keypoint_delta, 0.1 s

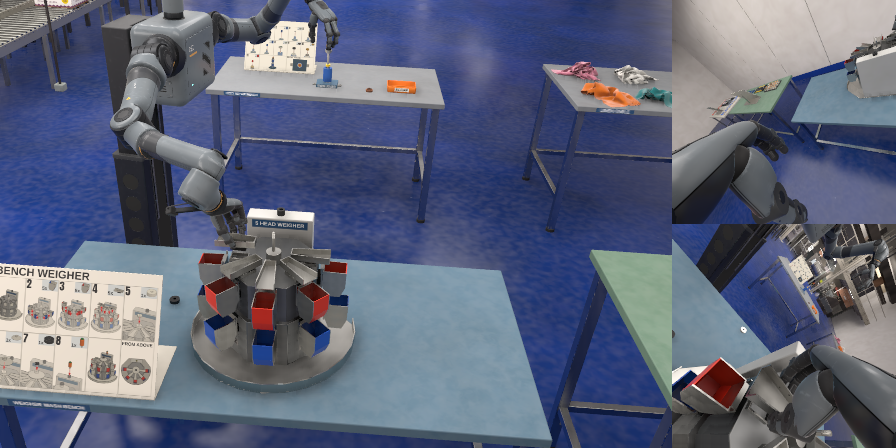R -218 837 1334, 32 95 -2, 14 -3 99, 32, tips 17 20 124, 26 69 125, 6 69 125, -13 42 56. L -23 552 2198, 1 100 1, -75 0 67, 69, tips 17 -4 124, 27 -89 125, 6 -89 125, -13 -40 67. Base. Camera 1865, 2 51 86, 100 -5 0

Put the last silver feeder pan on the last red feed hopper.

R500505501503498514499499484t501516497i499492498m500492498r500500501 L500500500497500502504500496t500500500i500500500m500500500r500500500 B500500500
